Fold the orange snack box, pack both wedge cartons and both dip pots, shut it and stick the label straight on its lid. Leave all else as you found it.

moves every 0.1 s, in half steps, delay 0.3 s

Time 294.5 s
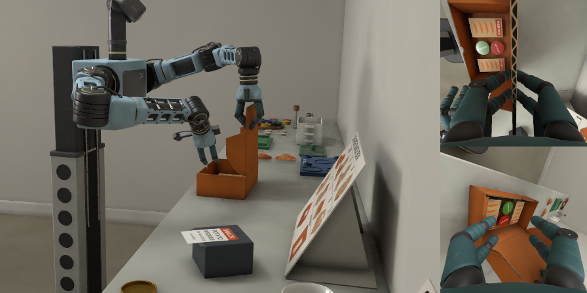C511 R493590673518571568475437573055t518464631i519535632m481535631r481465631e418545596 L526569685507600498597493476000t519504630i519492631m481492630r481505630e493517757

R504518463453432465500t500501500i500499500r500501500 L505506507500498500500t500500499i500501500m500499500r500499500
R514522471453430470500 L506502510500496500500t500502500i500498500m500498500r500502500
R521526482454428472500m500499500 L506500510t500504500i500496500m500496500r500504500
R529526497454424475500e565492522 L501486510497498496500t500509500i500493500m500493500r500508500
R532526508457424479500e575494530 L496464507495500488500t500510500i500493499m500492500r500509500e497474514
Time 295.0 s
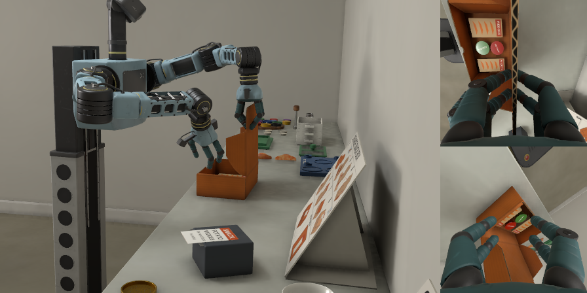C511 R493593664512587548429474565053t518466631i519534631m481535631r481466631e421544597 L527569685507600498597493476000t518506631i519490631m481490630r481506631e494517757

R532526513463434484500 L493444505493500480500t500507500i500497500m500495501r500506500e493460521
R532526513475456491500 L492432502492500473500t500502500m500500501
R527534513487478495500 L494440503493500471500
R516542509495492497500 L494456503493500471500
R507546504 L496476503495500477500t500496500i500505500m500505500r500496500
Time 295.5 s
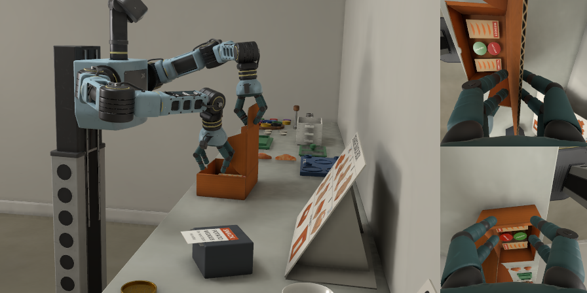C511 R499599664506596527404499526052t518466631i519534631m481534631r481466631e435544602 L527562686516599495596483478016t519516631i519484631m481483631r481515631e493512761

R501540503 L496490503m500505500
R499530502 L491498504495500479500t500496501i500505500m500505500
L477504508491498458500t500496500i500505500m500505500r500496500
L464508512484498437500t500496500i500505500m500505500r500496500e481454540
Rm500499501 L449512513481500421500t500495500i500505500m500505500
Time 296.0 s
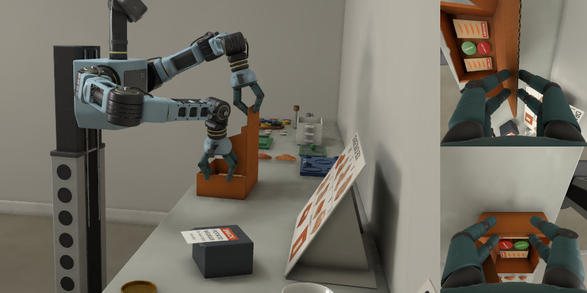C511 R501606665507596526403501523052t518466631i519534631m481535631r481466631e437546604 L527556686532594492592467478007t519512631i519489631m481489631r481512631e491507765

L441516516478502415500t500499499i500502499m500502499r500499499
L439522515479502413500t500491496i500512494m500513494r500488494
Rm500499502r500500501 L452520513480502428500t500483490i500523486m500523486r500476486
L471514507t500478487i500529481m500529481r500469480
Rm500499502 L489506503493500480500t500479488r500470481
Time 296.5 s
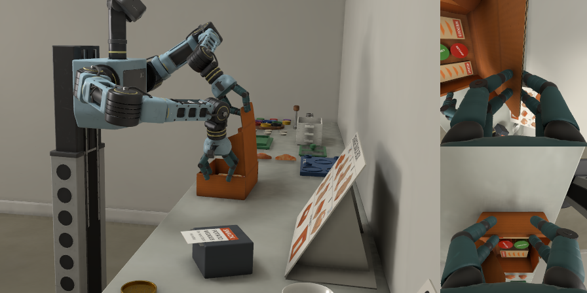C511 R501606665507596527403501523052t518466631i519534631m481535630r481466631e437546604 L518558689575564483562423485003t518511632i519492631m481492631r481511631e486497769

Rr500500501 Lt500480489i500527483r500471482
Rm500498502
hold
Rr500499501
hold
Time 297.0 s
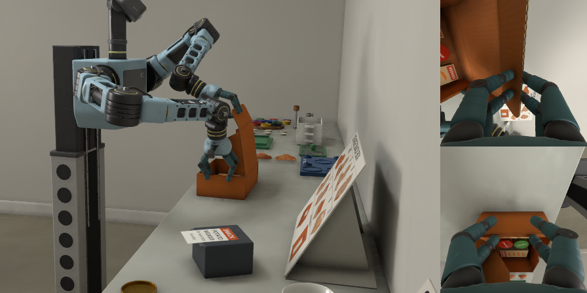C511 R501606665506596527403500523052t518466631i519534631m481534631r481466631e437546604 L515559690586548480546412489000t518509630i519494630m481493630r481509630e484496765

L501498498
L503498499
Rm500498501
L503498499
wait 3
L492510502494500474500
Rr500499501 L484520505489500453500
L482530504484500441500
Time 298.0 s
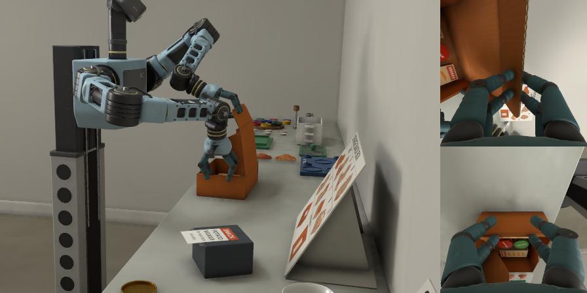C511 R501606665506596527403500523052t518466631i519534631m481534631r481466631e437546604 L515559689585548480547412489000t518509630i519494630m481493630r481509630e484496765

L490536501485500444500
Rm500498501 L498544499486500454500
L505550498489500462500i500525484m500526483r500471481
L511552497491500470500
L515554494495500477500t500485493i500519489m500520489r500478488
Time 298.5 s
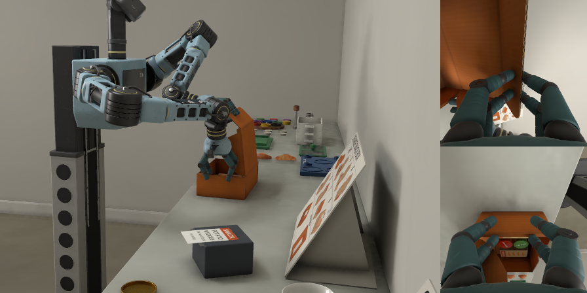C511 R501606665507596527403500523052t518466631i519534631m481534631r481465631e437546604 L513563690596516478516401497000t518509630i519495630m481494630r481509630e482500751

L515556494t500496499i500507497m500507497r500493498e515564469
L512556495t500503501i500499500m500499500r500503501e524568486
Rr500500501 L511556497t500505501i500497499m500497499r500506501e531568501
L514552496t500501500i500501499m500501499r500501500e530564507
L513544498t500501500i500499500m500499500r500501500e525552509
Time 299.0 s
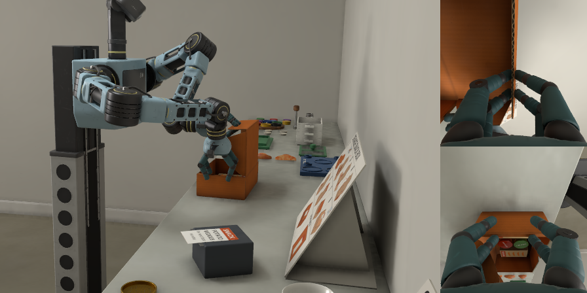C511 R501606665507596527403500523052t518466631i519534631m481534631r481465631e437547604 L515573689597499477500400501000t519508630i519493631m481493631r481508630e484512741

L513534498t500505499i500491500m500492500r500505499e521542512
Rr500501500 Lt500507500i500489501m500490501r500507500
L502512501t500506500m500490501r500506500
L481496506503502511500t500508500i500491501m500490501r500508500
L458478511506500526500t500509499i500492500m500491500r500508499
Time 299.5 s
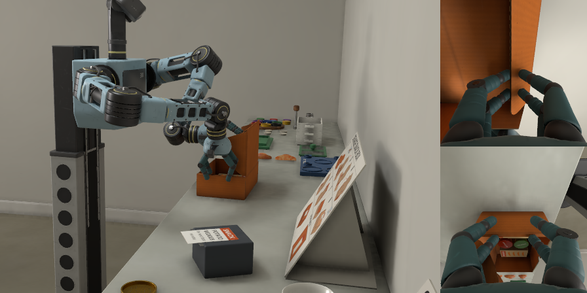C511 R501606665507596527403500523052t518466631i519534631m481534631r481466631e437546604 L517580689597499477499400501016t519519631i519486630m481487630r481519631e488522742

L441444516513500548500t500510499i500491500m500491500r500510499
L440412518518498567500t499509499i500492500m500492500r500509499
L464386512522500580500t500507500i500492500m500492500r500509499
Rm500498500 L493372505522502589500t500501500r500502500
L521372495521502596500t500498501r500498501
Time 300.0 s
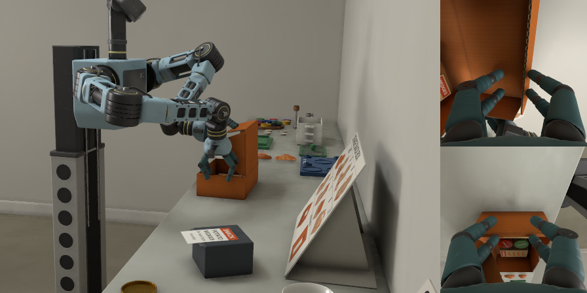C511 R501606665506596527403500523052t518466631i519534631m481535631r481466631e437546604 L509574690595522479521402495042t519532630i519474631m481474631r481532631e490514751

L542382489521502598500t500496501r500496501
Rm500497501r500500501 L567412482520504597500
L583446477517504589500
L570474481510504565500
L545490488506502540500
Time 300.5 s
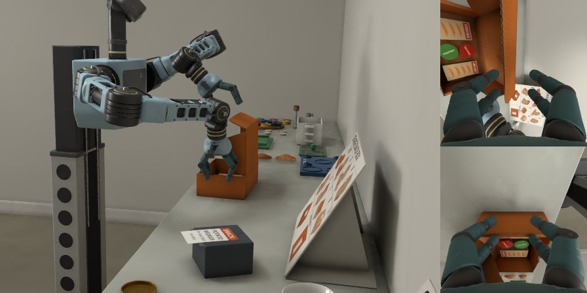C511 R501606665507596527403501523052t518466631i519534631m481535631r481466631e437547604 L513552690562578488576437482047t519532631i519469631m481469631r481532631e492506772

L521496495
hold
hold
Rm500496501r500499500
hold
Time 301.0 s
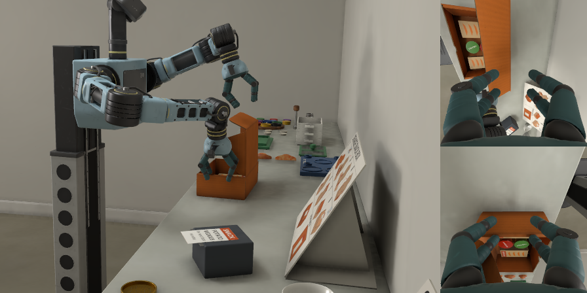C511 R501606665507596527403501523052t518466631i519534631m481535631r481466631e437546604 L521549688535593491591464479046t519531631i519469631m481469631r481532631e493510767

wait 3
L501502503
Rr500500501
Rm500496502
L502502501
hold
Rr500500501
hold
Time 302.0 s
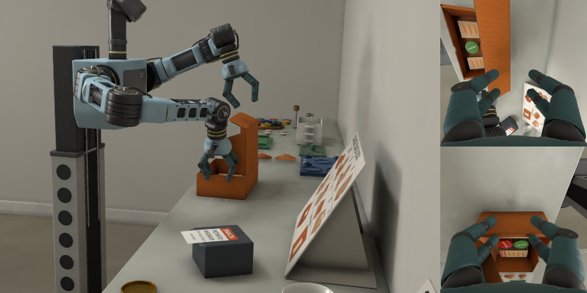C511 R501606665506596527403500523052t518466631i519534631m481534631r481466631e437546604 L521549688535593491591464479046t518531631i519469631m481469631r481532631e493510768

L505520498503500511500
L513556493508500532500
Rm500497501 L503580495512500545500
L478584502513502548500
L448574512509502537500e512536495
Rm500497500 L423568520505500523500e512526520
Rm500496500 L417570523504500514500e512524527
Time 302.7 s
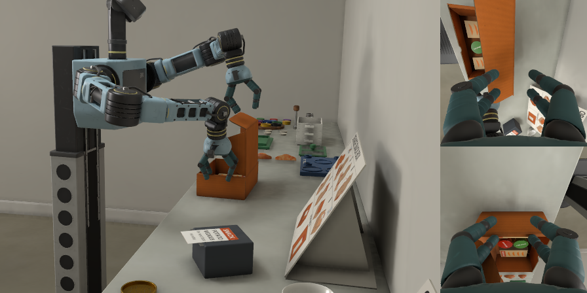C511 R501606665506596527403500523052t518466631i519534631m481534632r481466631e437546604 L522558687519598495596480478046t519531631i519469631m481469631r481532631e495516763

L420578520503500511500e512530527
L436580517501500498500i500499500e511526526
L452580513494500478500e507514524
L469570511491500466500
L481564506491500470500r500499500
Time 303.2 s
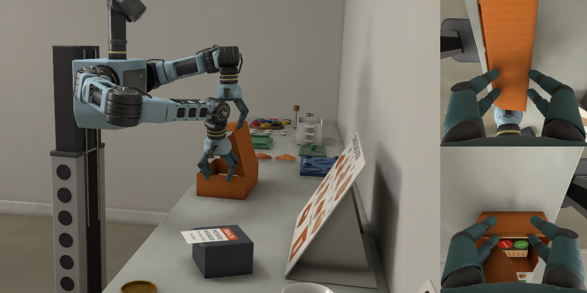C511 R501606665507596527403500523052t518466631i519534631m481534631r481465631e437547604 L507572690505600499597495477047t519532631i519469631m481468631r481532631e497522767

L486562504492500473500i500501500
L484560505491500470500t500499499m500502500
L476560507491500463500
L470558509491500458500i500502500r500499500
R498512499 L472556510488500459500m500503500
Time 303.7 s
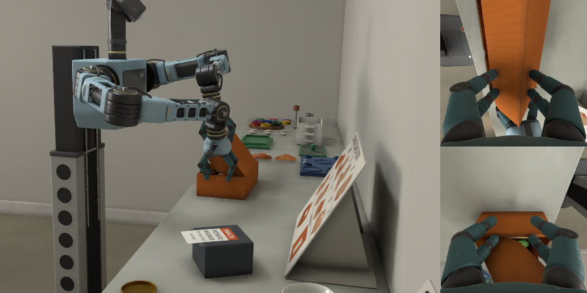C511 R501606665507596527403501523052t518466631i519534631m481534631r481466631e437547604 L501586692524597495594475478048t519532631i519467631m481467631r481532631e498523770

R498498495m500497501r500501500 L476554507489500462500
R497486489 L478544506494502478500r500498500
R494470481 L478528506501500503500t500500501m500503500
R492458477m500499500 L476516507507500529500
R490452472m500502500 L476510507512500545500i500503501m500504500
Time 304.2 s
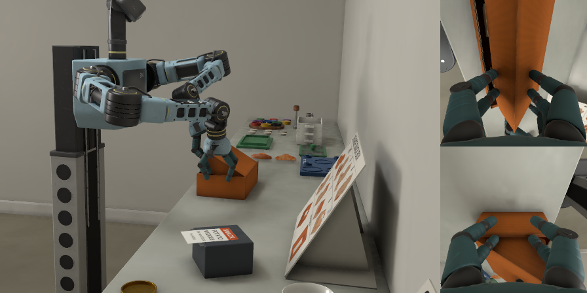C511 R501606664506596526403500523052t518466631i519534631m481533631r481466631e437546604 L496597693550586488583448481048t519532630i519468631m481467631r481532631e497525765

R488462475m500503499 L477512508513500555500i500503500e507520524
R493476485 L481516506513500560500t500494499i500507499m500506499r500492499
L486514504511500551500i500507498m500507498r500491498
Lt500493498i500507498m500507498r500490498
L496504503t500497499i500502499m500502499r500495499
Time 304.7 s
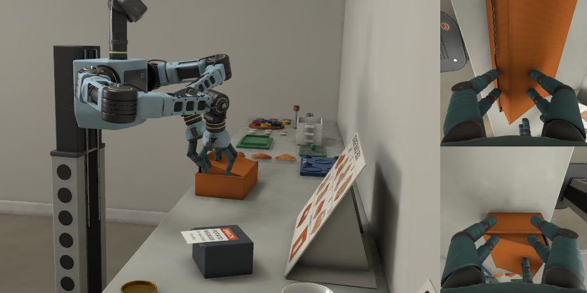C511 R500598659507596526403501523052t518466631i519534631m481533631r481466631e433543602 L492601694530595493593469478047t518533631i519470631m481471631r481533631e499528768

Lt500499500i500499500m500498500r500499500
Lt500502501i500496501m500496501r500502501
Lm500496501
Lt500503501i500496501m500496501r500502501
Lr500502500
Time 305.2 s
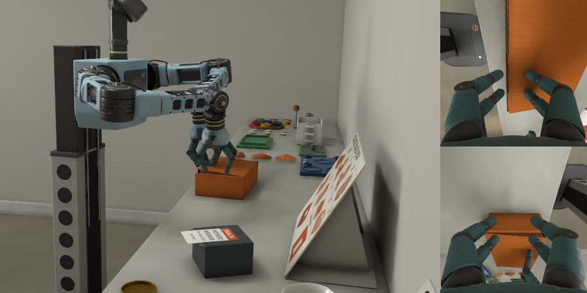C511 R500598658506596525403500523052t518466631i519534631m481534631r481466631e433543601 L490603694512599497597487477035t519527630i519476630m481475630r481526630e499531769

L499504502502500508500r500503500
L498510504506502522500i500498500m500498500
L495514504509502530500t500502500i500497500m500497500r500503500
L498518504507500529500t500502500
L498516504505500521500
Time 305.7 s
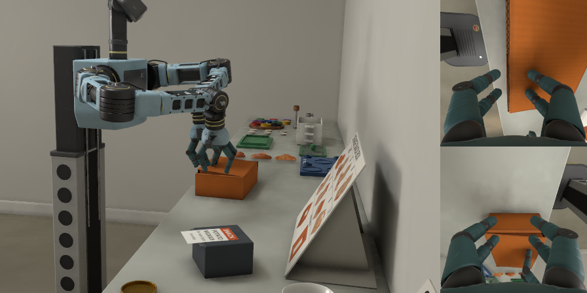C511 R500598658506596525403500523052t518466631i519534631m481534631r481466631e433543601 L490603694508600498597491477043t519530631i519471631m481471631r481529631e499532769

hold
hold
hold
Lr500501501
hold
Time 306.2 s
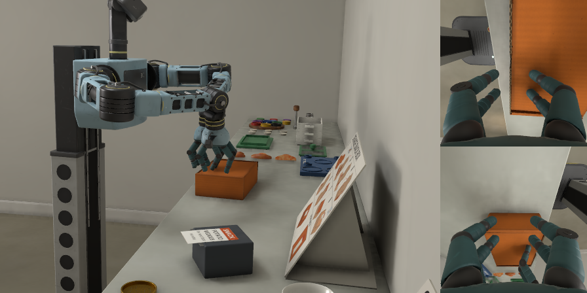C511 R500597658506596525403500523052t518466631i519534631m481534631r481466631e433543601 L489605695495600501597505477047t518532631i519469631m481469631r481531631e499535769

R498498499500504500500t500506500i500494500m500494500r500506500 L498506504t500496501i500504501m500504501r500496501
R493498483503530504500t500503500i500496500m500496500r500505500 L498496504
R489496462505558507500t500513497i500480496m500480496r500520495 L498484504t500495500i500505500m500505500r500495500
R481494447508582511500t500505500i500495500m500495500r500505500e446492477 L496472503t500495500i500505500m500505500r500495500
R478494440509592512500t500505500i500496500m500496500r500504500e438490475 L496462503t500494500i500506500m500506500r500494500
R478494440512594511500t500504500i500494500m500495500r500505500e441486479 L498462504t500495500i500505500m500505500r500495500
R478494440514594512500t500515495i500477492m500477492r500523492 L501464507t500495500i500505500m500505500r500495500
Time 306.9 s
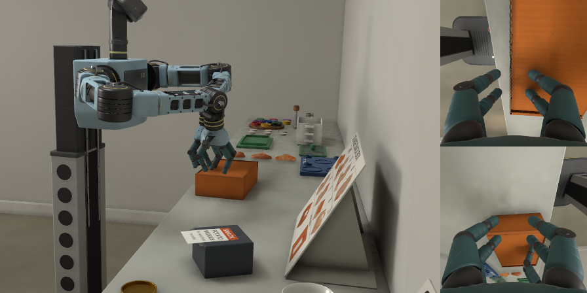C511 R499597655509596526409498541035t518474630i519524630m481524630r481477630e428543599 L490604695495600501597505477039t518528631i519473631m481473631r481527631e499534769

R481492439517594511500t500505499i500492499m500493499r500508499 L505464512t500494500i500506500m500506500r500495500e500480513
R481494439518594512500t500497502i500506502m500505502r500494502 L507466517t500495500r500495500
R481494439518594512500t500492503 L506468519501500498500t500495500i500505500m500505500r500495500
R480494441520592513500 L506470522t500494500i500505500m500506500r500495500
R480494441521592512500 L507476524t500494500i500505500r500495500
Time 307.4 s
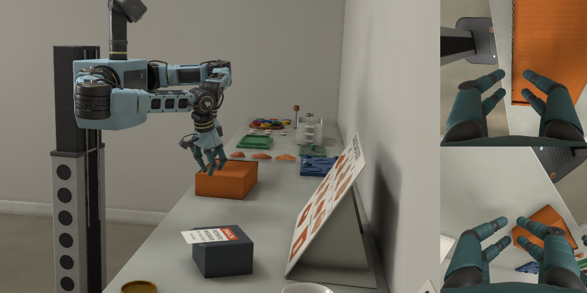C511 R495596642518595526454485588010t518484628i519510627m481511627r481490627e415541595 L490596696494600501597506477024t518520631i519480631m481480631r481520631e499531771

R480494441524592511500i500502500r500498500 L509482530t500494500i500505500m500505500r500495500
R481494439526592512500 L511486534t500494500i500505500m500506500r500495500
R479494438527592513500 L510490535t500494500i500505500r500495500
R478494440528590511500 L512492536t500494500i500505500m500506500r500495500
R478494440530590512500 L512492536499500497500t500495500i500505500m500506500r500495500
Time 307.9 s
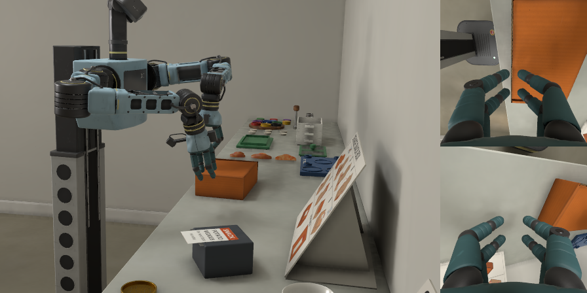C511 R492595629527593525519469593030t518477631i519523631m481522631r481477631e402540594 L492591700495600501597505477009t518512631i519487631m481487631r481513631e499528776

R480494441531590510500 L512494536i500505500r500495500
R481494439534590509500 L514496537t500494497i500509496m500508496r500492496
R481494439535588510500 L514498537t500483490i500525485m500524485r500476486
R481494439538588509500 L514500537t500487494i500518491m500518491r500482491e496498532
R481494439538586509500 L513500539t500495498i500508497m500507497r500493497e494492536
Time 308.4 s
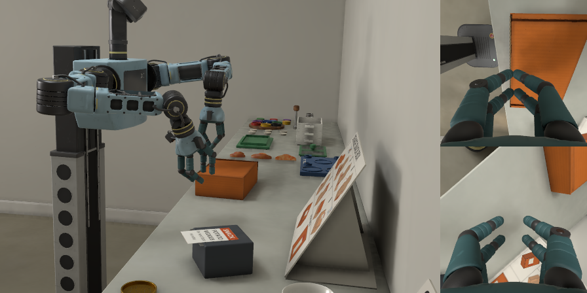C511 R488594616536590524572457555030t518477631i519523631m481523631r481477631e392538594 L494590707496600501597504477000t518506632i519492632m481494632r481508632e499528784

R480494441540586510500 L513500539t500497499i500505498m500504498r500496498e494498536
R478494440543586510500 L511498538t500498499i500505498m500504498r500497498e493498533
R480494441543586510500 L512498536i500505497m500504498
R479494438545584509500 L514498537499500497500i500505497
R481494439545582509500 L514500537
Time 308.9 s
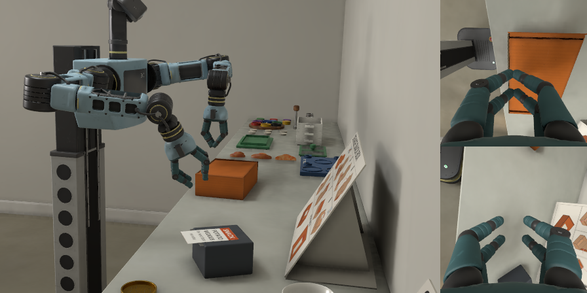C511 R485593603544587524590457490030t518477631i519523631m481523631r481477631e384537596 L497590715496600501597504477000t518505631i519493632m481494631r481507631e498528791

R481494439548582508500 L513500539i500504498
R480494441548582508500e479502505 L514500537
R480494441551580507500 L513500539
R480494441553580508500 L512498536m500503498
R478494440554578509500 L513498539t500498498
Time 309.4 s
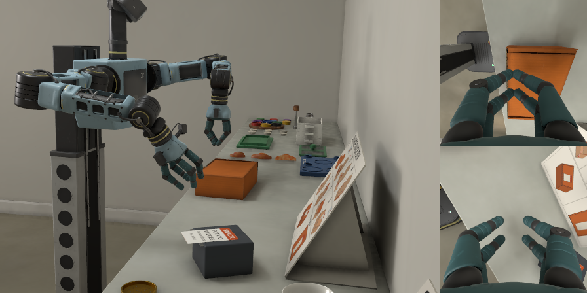C511 R482592590552582523567477430030t518477631i519523631m481523631r481477631e379536598 L500590722497600500597503477000t518505631i519492631m481495631r481507631e496528799

R480494441555578507500 L514498537501500498500
R481494439555576507500 L513500539t500498499
R481494439556576506500 L511500538t500498499
R481494439558576507500 L513500539
R480494441561574506500 L514500537
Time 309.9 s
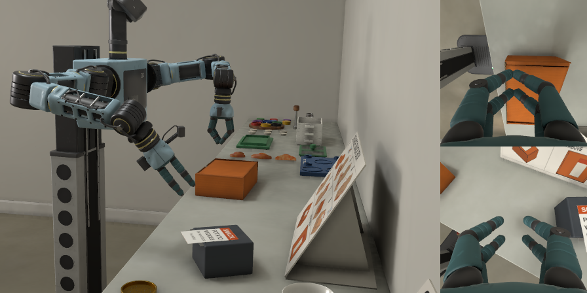C511 R478591578560577522519513403030t518477631i519523631m481523631r481477631e377536598 L503589729498600501597502477000t518505630i519493631m481494630r481507630e493529805

R480494441562572507500 L514500537
R480494441562572507500 L514500537499500497500
R481494439565570506500 L512500536
R481494439565570506500 L511500538
R480492441566568504500 L511498538e482498529
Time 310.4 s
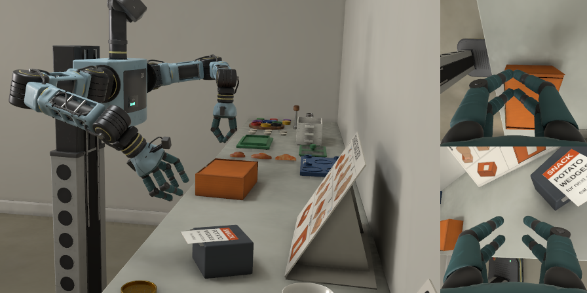C511 R475590565567571521468553421030t518477631i519523631m481523631r481477631e377535598 L506590736498600501597502476000t518506630i519493631m481494630r481507630e490530811

R481494444563564505500 L512498536e484494521
R485494460546544503500 L509498525t500498499e489496517
R491496479524524502500
L501500507i500503498r500497498
hold
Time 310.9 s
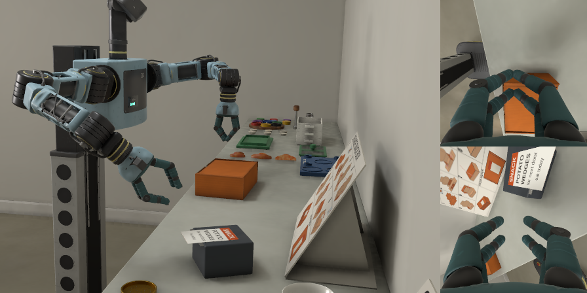C511 R471589552573565519439575475030t518477631i519523631m481523631r481477631e381536597 L508590744499600500597501476000t518506630i519493631m481494630r481507630e486530817

hold
R499498502500500500500 Lr500497499
hold
hold
hold
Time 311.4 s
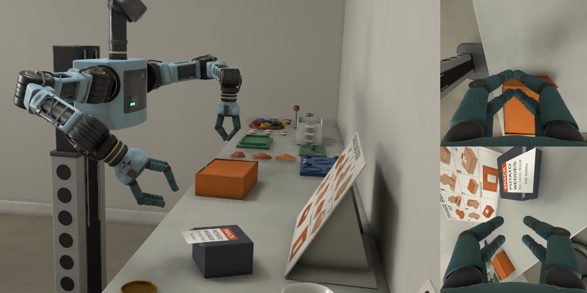C511 R470589550574564518437576485030t518477631i519523631m481523631r481477631e381536597 L509590745499600501597501477000t518506630i519492630m481494630r481507630e486530817

hold
hold
R497496505 L496498503
hold
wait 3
B500496500
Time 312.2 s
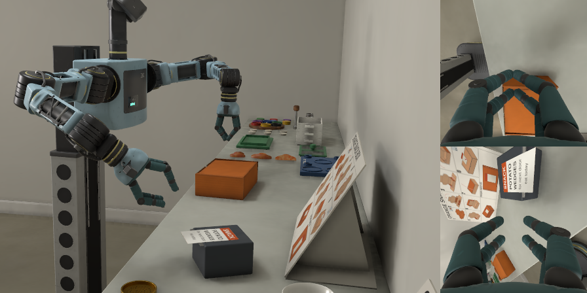C511 R470589550574564518437576485030t518477631i519523631m481523631r481477631e381536597 L509589745499600501597501477000t518506630i519492630m481494630r481508630e486530817

B501485501
Lr500496499 B501470503
B502458504
B502455504
B502460504
B501472503
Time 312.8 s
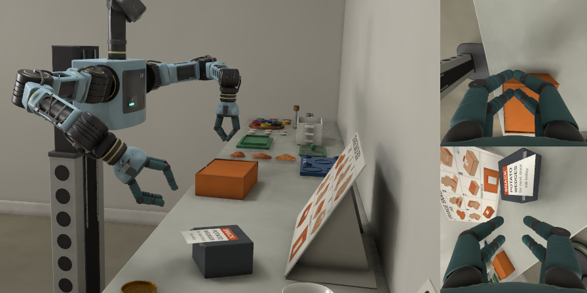C511 R470588544574565518437576484030t518477631i519523631m481523631r481477631e379536587 L507590739499600500597501477000t518506630i519492630m481494630r481507630e483530808

hold
hold
hold
hold
hold
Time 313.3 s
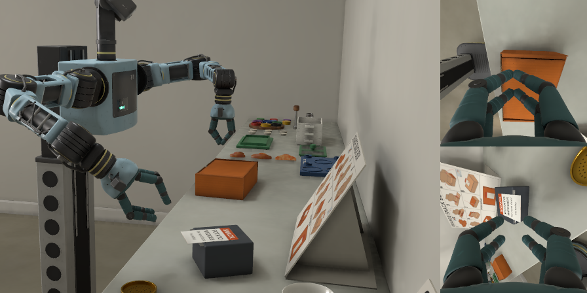C511 R468589528574564520438576484030t518477631i519523631m481523631r481477631e377536575 L504589723499600501598501478000t518506630i519492630m481494630r481507631e479530797

R497504494
hold
hold
hold
hold
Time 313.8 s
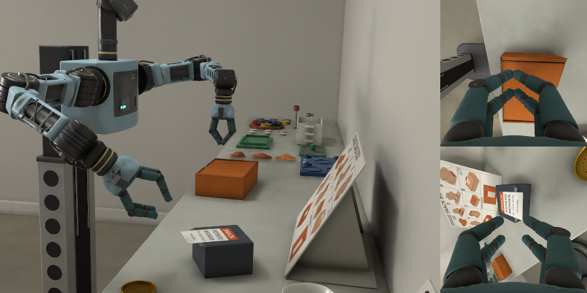C511 R468589529574564520438576484030t518477631i519523631m481523631r481477631e378536575 L504589724499600501598501478000t518506630i519492630m481494630r481507631e480530797

hold
R497502501 Lr500497498
R497516501501500498500
R497534501500500496500
R497548501501500494500 Lr500497499
